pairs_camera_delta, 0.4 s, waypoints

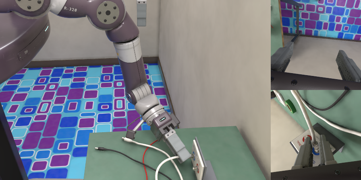R 130 180 721, 55 78 -31, -3 38 92, 19. L 21 -246 897, 1 83 55, 2 -55 83, 94. Base. Camera 1410, -1 -83 -55

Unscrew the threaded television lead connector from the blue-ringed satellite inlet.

R: position x=+3 y=+0 z=+0 rotation rx=+39.4 ry=-1.5 rz=+1.5 | L: position x=+1 y=+1 z=-1 rotation rx=+0.1 ry=+0.0 rz=+0.0 | base forward=+0 left=+0 turn_left=+0.0
